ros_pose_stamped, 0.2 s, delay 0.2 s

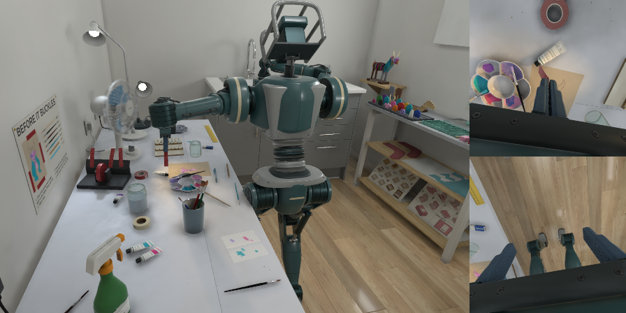R 478 -52 266, 0 0 -100, 0 -100 0, 110. L 193 495 131, 1 5 -100, 100 -5 1, 1. Base. Camera -1113 500 685, 88 -22 -42, -23 -97 3
right_pose: {position: {x: 0.4779, y: -0.0523, z: 0.2664}, orientation: {x: -1.000, y: 0.000, z: 0.000, w: 0.000}}
right_gripper: {position: 0.1100}
left_pose: {position: {x: 0.1932, y: 0.4945, z: 0.1315}, orientation: {x: -0.725, y: -0.688, z: -0.021, w: 0.015}}
left_gripper: {position: 0.0015}
base: {forward: 0.0000, left: 0.0000, turn_left: 0.000}

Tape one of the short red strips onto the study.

right_pose: {position: {x: 0.4780, y: -0.0522, z: 0.2664}, orientation: {x: -1.000, y: 0.000, z: 0.000, w: 0.000}}
left_pose: {position: {x: 0.2120, y: 0.4956, z: 0.0980}, orientation: {x: -0.723, y: -0.691, z: 0.002, w: -0.001}}
left_gripper: {position: 0.0000}
base: {forward: -0.0001, left: 0.0000, turn_left: 0.000}
